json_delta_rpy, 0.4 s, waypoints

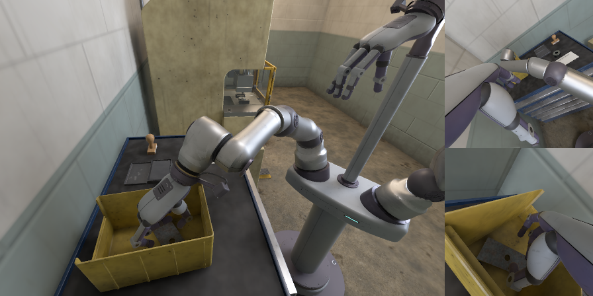R 753 -235 1003, 0 -2 -100, 98 -22 0, 31, tips 17 14 123, 26 88 124, 5 36 98, -11 30 88. L 316 -58 1301, 0 0 -100, -87 50 0, 106, tips 17 12 136, 28 -115 137, 6 -116 138, -18 -116 134. Camera 864 33 1437, -61 -56 -57, -70 72 4

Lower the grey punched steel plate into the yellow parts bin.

{"right": {"position": {"x": -10.4, "y": 2.6, "z": -26.5}, "rotation": {"roll": 0.7, "pitch": 2.2, "yaw": 0.0}, "thumb": {"thumb_x": -0.1, "thumb_y": -0.1, "thumb_z": 0.0}, "index": {"index_x": 0.1, "index_y": -0.1, "index_z": 0.1}, "middle": {"middle_x": 0.0, "middle_y": 0.1, "middle_z": -0.7}, "ring": {"ring_x": 0.0, "ring_y": 0.1, "ring_z": 0.2}}, "left": {"position": {"x": -0.1, "y": 0.0, "z": 0.0}}}
